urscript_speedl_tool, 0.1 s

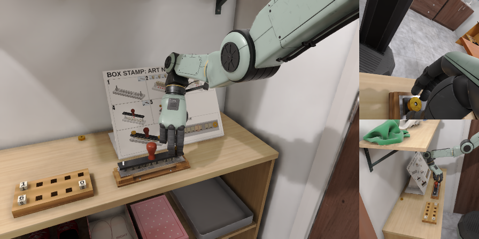R 3 441 684, -1 100 2, -13 2 -99, 29, tips 20 32 149, 31 80 150, 8 80 150, -13 49 80. Camera 508, 1 45 89, 100 -3 0

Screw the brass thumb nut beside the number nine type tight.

speedl(in_tool([0.002, 0.004, -0.005, 0.03, 0.01, -0.01]), a=5)
rq_move(190)
set_thumb([0.000, 0.000, 0.000])
set_index([0.000, 0.000, 0.000])
set_middle([0.000, 0.000, 0.000])
set_ring([0.000, 0.000, 0.000])
